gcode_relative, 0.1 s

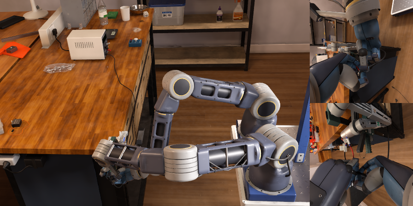R 820 93 984, 92 37 13, 29 -42 -86, 2, tips 14 26 90, 16 44 91, 5 38 52, -8 36 47. L 827 79 988, 48 4 -88, 30 93 21, 0, tips 12 -27 90, 16 -43 92, 5 -38 53, -9 -36 46. Camera 476 1069 2003, 11 -82 -56, -99 -9 -6

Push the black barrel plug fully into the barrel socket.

T1 G91 G1 X0.7 Y-0.2 Z0.3 A0.0 B0.0 C0.0 S0.0
T2 G91 G1 X0.0 Y0.0 Z0.0 A0.0 B0.0 C0.0 S0.0
